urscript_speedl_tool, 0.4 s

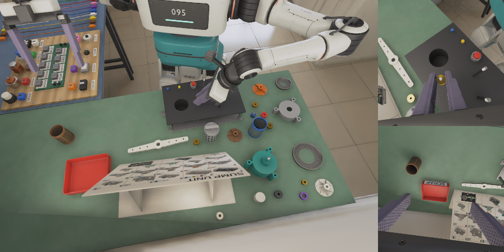R -414 448 434, 5 88 -48, 99 0 12, 128. L 15 626 422, -48 86 17, 34 0 94, 19. Base. Camera 1572, -3 90 44, 100 3 0

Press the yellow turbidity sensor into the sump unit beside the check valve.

speedl(in_tool([0.000, 0.000, 0.000, 0.00, 0.00, 0.00]), a=5) # right
rq_move(0) # right
speedl(in_tool([0.140, 0.122, 0.140, -0.38, 0.00, 0.62]), a=5) # left
rq_move(254) # left
set_base([0.000, 0.000, 0.000])
